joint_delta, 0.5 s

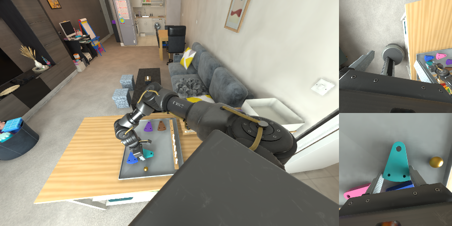R joints 79 11 -124 81 -62 -4 -78, 480 -176 27, -8 -15 -98, -87 48 0, 67. L joints 137 40 -125 120 -71 29 -170, 451 300 429, 0 0 -100, 44 -90 0, 110. Torso joints 917. Base. Head -45 45. Camera 108 -57 756, 50 -50 -71, -71 -71 0

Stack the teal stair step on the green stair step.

R582674549649441524647484 B500500500
